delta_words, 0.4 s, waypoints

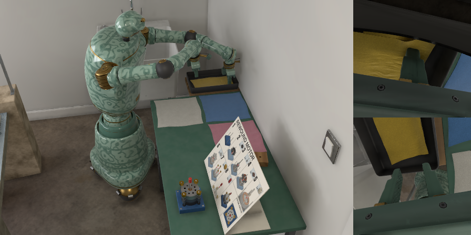R 86 1203 1888, 9 96 27, 13 25 -96, 35. L 297 1316 1934, 8 100 1, 12 0 -99, 0. Base. Camera 1335, -2 63 77, 100 2 0

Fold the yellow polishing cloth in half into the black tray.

R right 0 L right 1 down 1 near 4 B500500500
